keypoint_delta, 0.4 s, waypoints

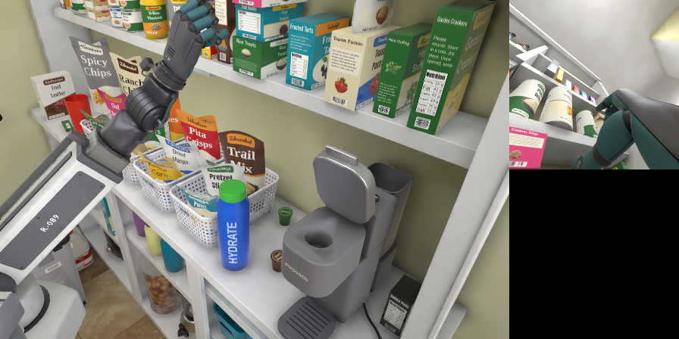R -64 115 709, 79 -34 52, -2 -85 -52, 56, tips 15 -3 122, 15 98 120, 7 36 87, -9 31 79, -18 32 70. Camera 753, 0 55 84, 100 -1 0

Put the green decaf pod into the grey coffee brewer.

R515493447511517491506503499t500500500i500500500m500500499r500500500l501500500
